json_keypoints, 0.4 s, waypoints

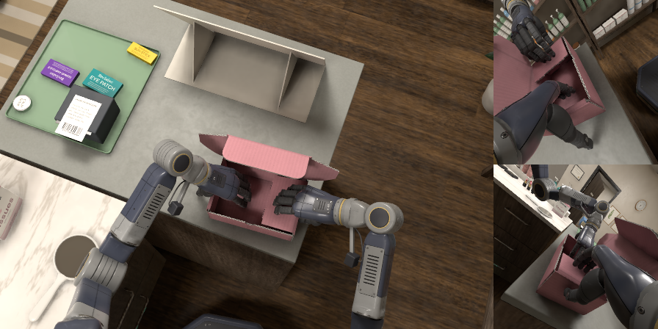R 485 -113 961, 6 40 -92, 10 91 40, 51, tips 16 14 124, 21 79 125, 4 81 125, -12 79 121, -28 74 109. L 510 62 905, 3 6 -100, 2 100 6, 96, tips 15 12 123, 21 -106 124, 4 -107 125, -12 -106 122, -28 -105 102. Base. Camera 190 -58 2096, 33 6 -94, 19 -98 0
{"right": {"points": [478.6, -160.9, 1071.3, 481.7, -145.5, 947.1, 488.7, -80.6, 975.8], "thumb": [15.5, 13.6, 124.4], "index": [20.8, 79.0, 125.3], "middle": [4.2, 80.7, 125.2], "ring": [-12.3, 78.5, 121.4], "little": [-28.0, 73.6, 109.2]}, "left": {"points": [506.3, 55.5, 1024.9, 510.6, 120.1, 908.3, 508.9, 4.3, 901.9], "thumb": [15.3, 12.5, 122.5], "index": [21.1, -106.0, 124.1], "middle": [4.1, -106.6, 125.2], "ring": [-12.2, -106.4, 121.6], "little": [-28.3, -104.5, 102.1]}, "base": [0.0, 0.0, 0.000]}

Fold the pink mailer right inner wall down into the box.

{"right": {"points": [483.1, -139.7, 1065.1, 483.2, -143.3, 941.3, 489.8, -83.7, 954.8], "thumb": [15.5, 20.1, 124.4], "index": [20.9, 75.7, 125.2], "middle": [4.1, 78.6, 125.3], "ring": [-12.3, 75.1, 121.3], "little": [-28.0, 76.9, 109.2]}, "left": {"points": [507.3, 49.7, 1010.0, 508.2, 121.4, 897.7, 508.1, 6.2, 884.1], "thumb": [15.4, 12.4, 122.5], "index": [21.1, -107.0, 123.8], "middle": [2.0, -107.0, 126.8], "ring": [-12.1, -106.6, 121.5], "little": [-28.2, -104.6, 102.0]}, "base": [0.0, 0.2, 0.001]}
